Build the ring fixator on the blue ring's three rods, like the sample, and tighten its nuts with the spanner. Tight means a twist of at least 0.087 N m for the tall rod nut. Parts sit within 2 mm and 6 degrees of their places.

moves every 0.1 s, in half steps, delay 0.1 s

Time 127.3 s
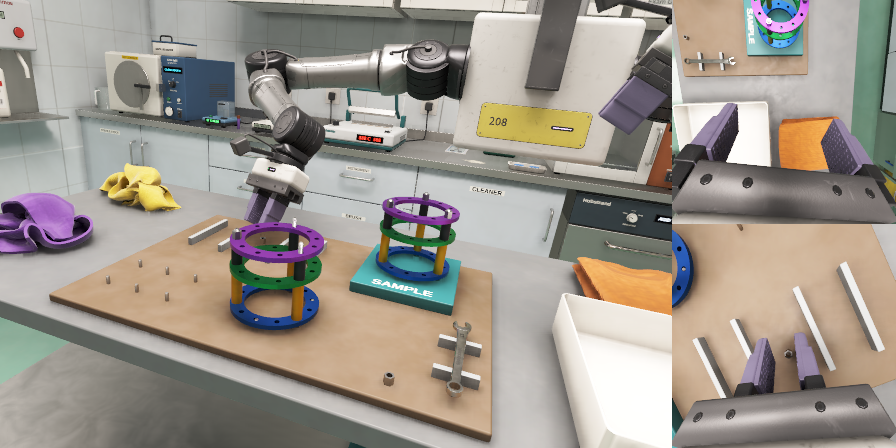C519 R472566425469585457419500559025e461504519 L588507384461589522551501586094e675509369

hold
hold
R500514500
R500526500501502502500
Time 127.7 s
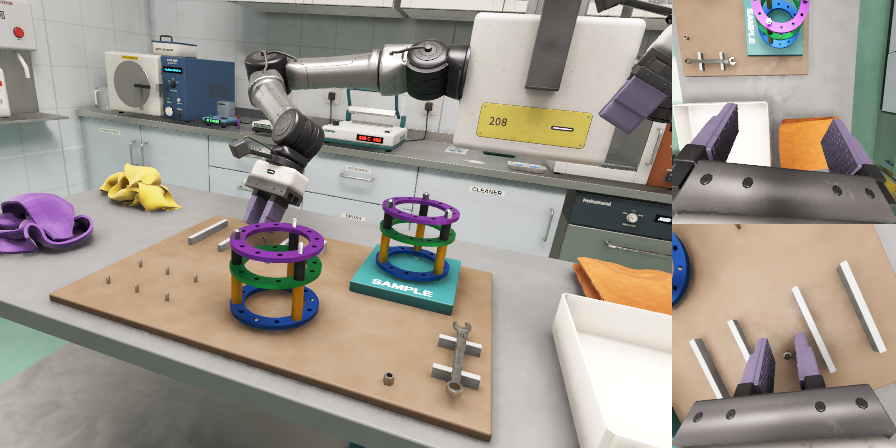C519 R472567425469585457419500559025e461504519 L588507384461589522551501586094e675509369

R500526500
R500520500
hold
hold
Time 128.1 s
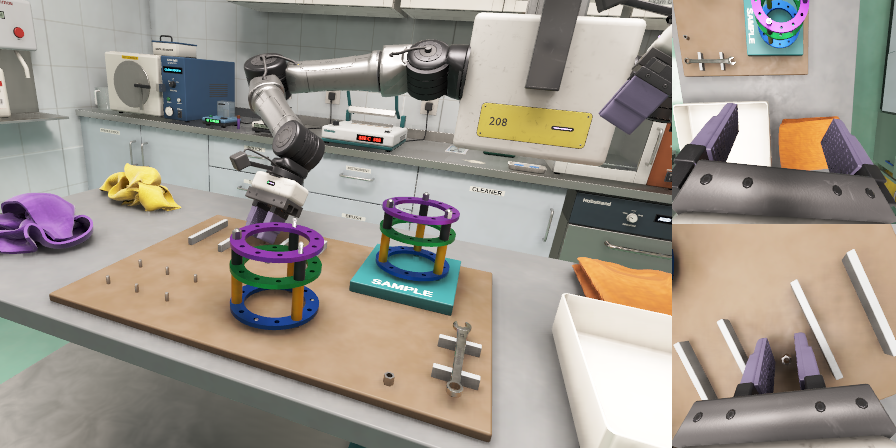C519 R472572425468585458420500560025e461506518 L588507384461589522551501586094e675509369

hold
R500500500500500500495
hold
R500500500500500500495
R500500500500500500495
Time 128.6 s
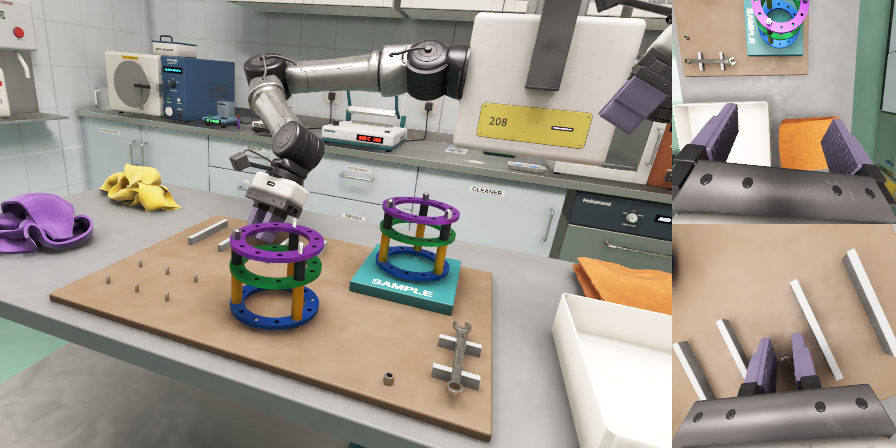C519 R472572425468585458420500560020e461506518 L588507384461589522551501586094e675509369

hold
R500500500500500500495
R500500500500500500495
R500500500500500500495
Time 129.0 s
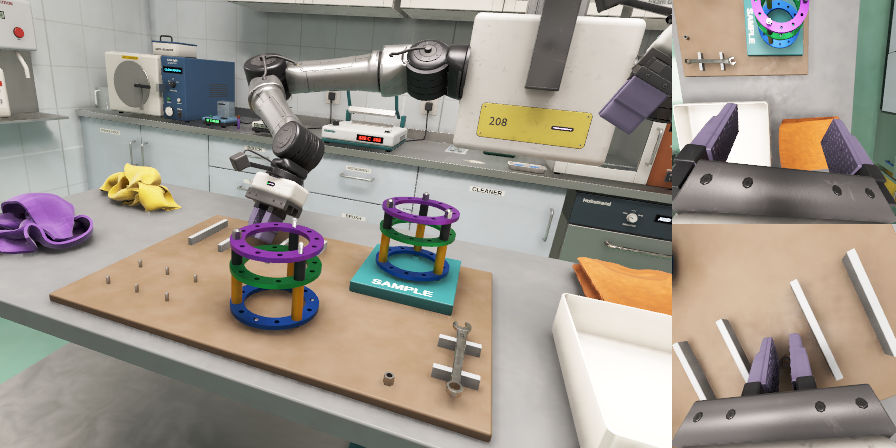C519 R472572425468585458420500560013e461506518 L588507384461589522551501586094e675509369

R500500500500500500496
R500500500500500500497
hold
R500500500500500500497
R501484497
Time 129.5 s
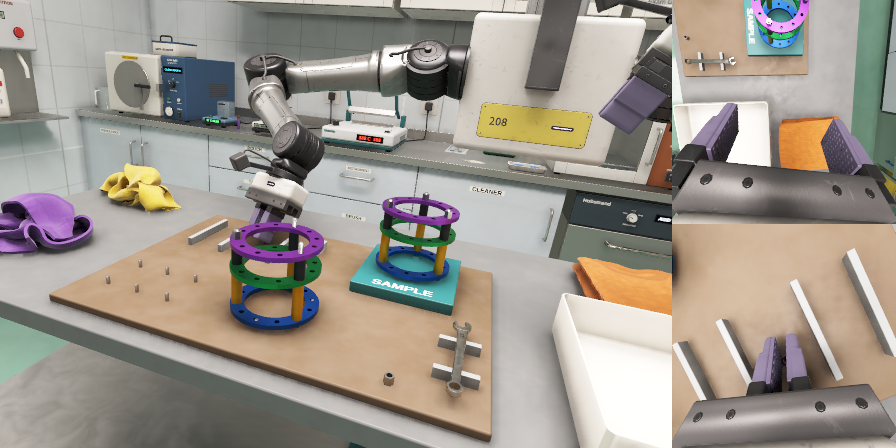C519 R472572425468585458420500560009e461506518 L588507384461589522551501586094e675509369

R503456494
R508438480
R519438458500498500500
R530442437
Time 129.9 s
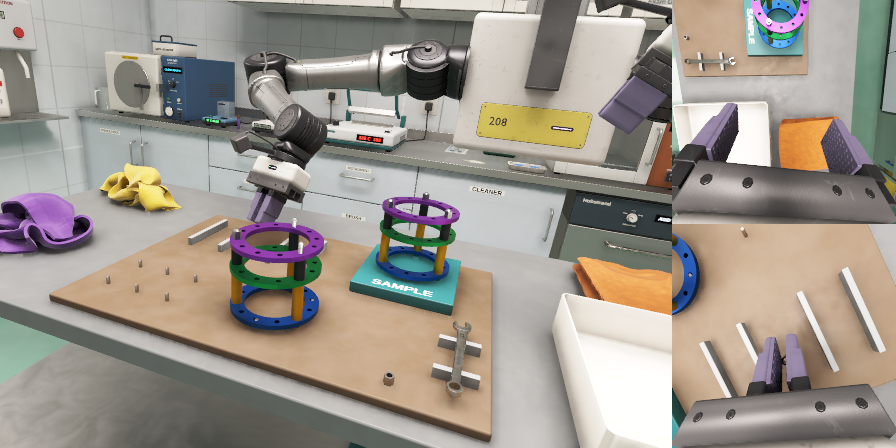C519 R474561421468585458419500559009e461506515 L588507384461589522551501586094e675509369

R537448420
R540454413500498500500e499528408
R542456412500496500500e504522403
R539456414
